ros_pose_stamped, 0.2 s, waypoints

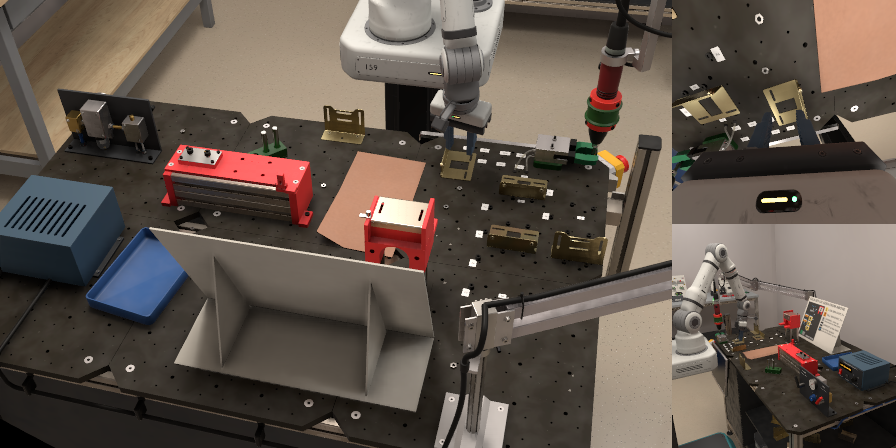R 394 199 72, -18 0 -98, -20 -98 4, 34. Camera 1741 379 1125, -69 -24 -68, -27 96 -6
pose: {position: {x: 0.3938, y: 0.1992, z: 0.0725}, orientation: {x: 0.990, y: -0.104, z: -0.090, w: 0.010}}
gripper: {position: 0.0341}

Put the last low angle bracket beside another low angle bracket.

pose: {position: {x: 0.3857, y: 0.1780, z: 0.0680}, orientation: {x: 0.994, y: -0.011, z: -0.106, w: 0.003}}
